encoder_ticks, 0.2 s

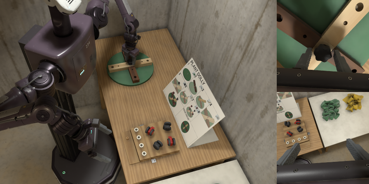R joints 80 113 -53 143 -63 15 -71, 391 -312 445, 60 24 -76, 41 -91 3, 110. L joints 40 108 -102 118 -29 -11 -17, 159 469 74, 1 -1 -100, 95 -32 1, 51. Torso joints 871. Base. Camera 650 -731 1393, -21 58 -79, 93 37 3
2959,3334,1450,3678,1336,2214,1235,110,2501,3276,888,3390,1723,1927,1853,51,871,0,0,2048

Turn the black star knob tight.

2958,3335,1449,3679,1337,2213,1234,110,2535,3275,863,3390,1714,1920,2179,51,871,0,0,2048
